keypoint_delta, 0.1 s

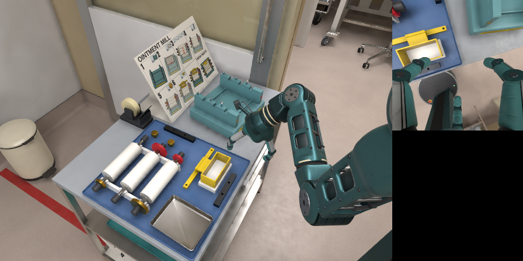R 176 680 606, -7 96 28, 97 0 23, 116, tips 0 -68 153, 57 33 153, -57 33 153. Base. Camera 825, 0 72 70, 100 0 0

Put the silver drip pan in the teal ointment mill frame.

R468514463497495493476496521t500499500i495497500m505497500 B500500500
